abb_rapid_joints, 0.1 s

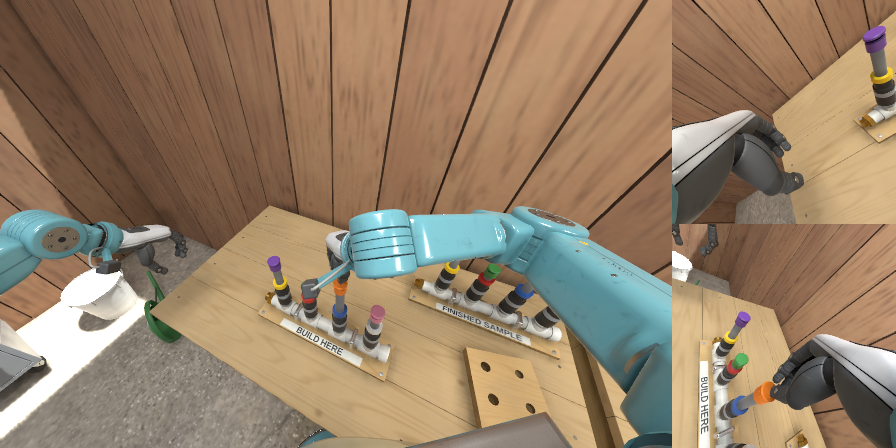R joints 72 29 -75 135 41 -106 84, 379 -67 318, 0 0 -100, 99 10 0, 3, tips 15 38 124, 21 56 125, 4 56 125. L joints 58 62 -59 96 73 -53 2, 530 324 258, 2 0 -100, -89 46 -1, 36, tips 15 -21 125, 21 -72 126, 4 -73 126. Torso joints 398. Base. Camera 122 -14 700, 72 -13 -68, -17 -98 0
T_ROB_R: MoveAbsJ [71.7,28.9,-74.6,134.6,40.6,-106.3,84.4], vmax, fine, tool0;
T_ROB_R: g_MoveTo 3.2;
T_ROB_R: Set_thumb [15.3,37.6,123.9];
T_ROB_R: Set_index [21.1,55.8,125.3];
T_ROB_R: Set_middle [4.0,55.6,125.1];
T_ROB_L: MoveAbsJ [58.4,62.2,-58.8,95.5,73.0,-52.9,1.6], vmax, fine, tool0;
T_ROB_L: g_MoveTo 36.4;
T_ROB_L: Set_thumb [14.9,-21.0,124.6];
T_ROB_L: Set_index [20.7,-72.4,125.5];
T_ROB_L: Set_middle [4.1,-72.5,125.6];
Set_torso [397.7];
Set_base [0.0,0.0,0.0];

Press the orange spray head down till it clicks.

T_ROB_R: MoveAbsJ [74.1,30.3,-74.7,134.9,43.1,-105.6,85.2], vmax, fine, tool0;
T_ROB_R: g_MoveTo 19.1;
T_ROB_R: Set_thumb [15.3,27.6,123.9];
T_ROB_R: Set_index [21.1,65.8,125.3];
T_ROB_R: Set_middle [4.0,65.6,125.1];
T_ROB_L: MoveAbsJ [58.2,62.1,-58.9,95.4,72.9,-52.7,1.5], vmax, fine, tool0;
T_ROB_L: g_MoveTo 36.3;
T_ROB_L: Set_thumb [15.1,-21.2,124.7];
T_ROB_L: Set_index [20.7,-72.5,125.5];
T_ROB_L: Set_middle [4.2,-72.6,125.6];
Set_torso [399.4];
Set_base [0.1,0.1,0.0];
